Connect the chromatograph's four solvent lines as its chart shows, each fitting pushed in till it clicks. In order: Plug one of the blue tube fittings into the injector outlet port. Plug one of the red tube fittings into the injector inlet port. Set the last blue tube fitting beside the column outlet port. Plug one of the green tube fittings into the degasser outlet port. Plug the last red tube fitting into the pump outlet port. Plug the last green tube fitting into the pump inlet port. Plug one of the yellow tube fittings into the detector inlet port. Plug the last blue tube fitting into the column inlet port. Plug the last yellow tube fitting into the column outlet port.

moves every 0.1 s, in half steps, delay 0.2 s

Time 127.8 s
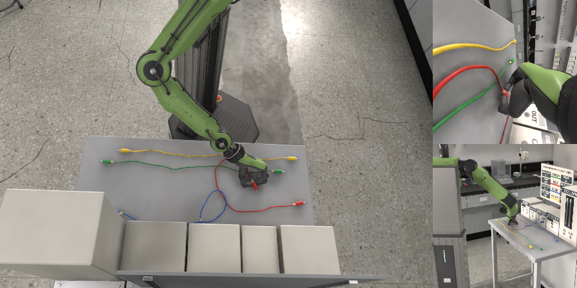C562 R557752346517570431597500524004t517532607i518559608m506543574r490540566e474674401

Rt502513492i503487490m500500498r500501498
Rt503522485i505480483m500500497r500500497
Rt503524484i506478482m500500497r500500497
Rt503526483i506476481m500500497r500500497
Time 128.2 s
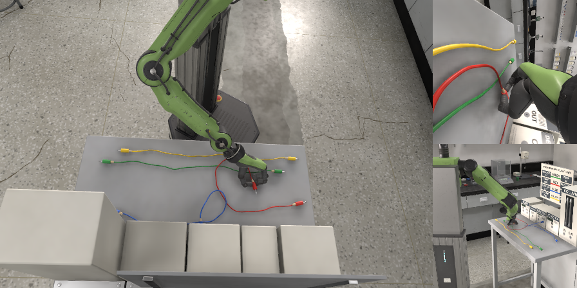C562 R557752346517570431597500524002t519533606i518557608m507544572r490541564e474674401

Rm500500497r500500497
R500498500m500500497
R500490500500496500500t502525482m500500497r500501497
R500482498500492500500
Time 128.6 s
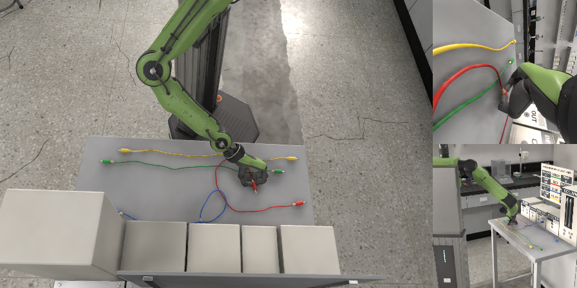C562 R557752346517570431597500524001t519534607i518557608m507544569r490540561e474673401

R500472492500492504500m500500497r500501497
R500464482502498508500
R496456462502504512500
R492452442500510514500m500501498r500501499
